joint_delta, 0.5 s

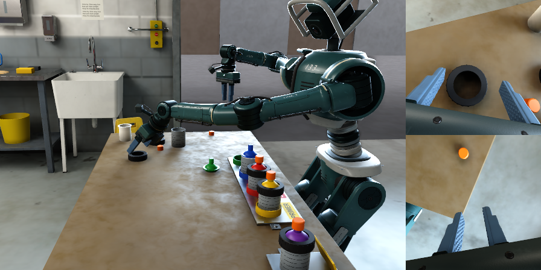R joints 134 91 -121 121 -83 101 -5, 327 -403 157, -1 2 -100, 59 -81 -2, 30. L joints 76 -2 -79 39 -112 45 7, 704 -56 46, 53 -38 -75, -57 -82 1, 85. Torso joints 388. Base. Camera 577 1263 490, -8 -95 -29, -100 8 1

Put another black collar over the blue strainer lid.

R499507505494493505489500 L494487504469506482478500
